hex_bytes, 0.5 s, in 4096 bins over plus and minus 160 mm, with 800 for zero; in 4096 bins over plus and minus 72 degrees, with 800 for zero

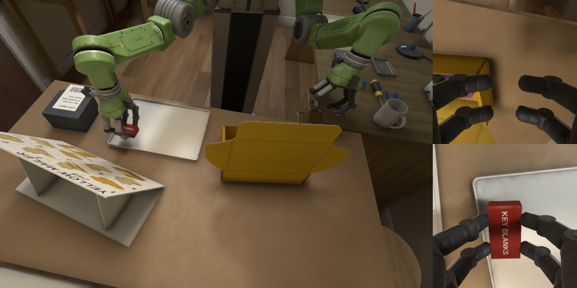R -252 575 446, 0 100 0, 26 0 97, 31, tips 19 -23 146, 18 24 146, -18 24 146, -18 -23 146. L 366 511 488, -18 95 -25, 98 17 -6, 24, tips 18 20 130, 18 -20 130, -18 -19 130, -18 20 131. Base. Camera 642, 5 82 56, 100 -6 0

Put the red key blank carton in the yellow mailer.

39E88170E8038019B4DFC8008008008008008008008008008008008008028047FF800800800D03800800800800800800800800800800800800800800800
